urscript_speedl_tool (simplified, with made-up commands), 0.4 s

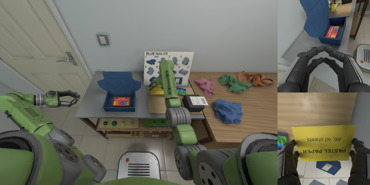R 175 602 515, 1 99 15, -100 0 2, 126, tips 18 -79 144, 18 81 143, -18 81 142, -18 -79 144. L -405 501 342, 68 57 46, 34 32 -89, 0, tips 18 8 146, 18 -5 146, -18 -6 146, -18 7 146. Base. Camera 1535, 0 79 61, 100 0 0

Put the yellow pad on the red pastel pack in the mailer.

right: speedl(in_tool([0.157, 0.038, -0.090, -0.01, -0.15, 0.00]), a=5)
right: rq_move(0)
right: set_thumb([0.000, 0.000, 0.000])
right: set_index([0.000, 0.000, 0.000])
right: set_middle([0.000, 0.000, 0.000])
right: set_ring([0.000, 0.000, 0.000])
left: speedl(in_tool([0.000, 0.001, -0.001, 0.00, 0.00, 0.00]), a=5)
left: rq_move(255)
left: set_thumb([0.000, 0.000, 0.000])
left: set_index([0.000, 0.000, 0.000])
left: set_middle([0.000, 0.000, 0.000])
left: set_ring([0.000, 0.000, 0.000])
set_base([0.000, 0.000, 0.000])
